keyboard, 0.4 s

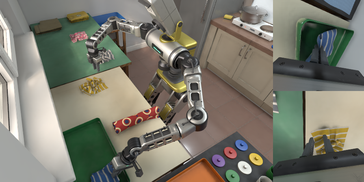R -296 821 1028, 0 100 0, 76 0 -66, 29. L -101 876 294, -47 84 -27, -74 -54 -41, 3. Base. Camera 919, 0 72 70, 100 0 0

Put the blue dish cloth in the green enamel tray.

L> d5 f9 w1 i1 l1 z2
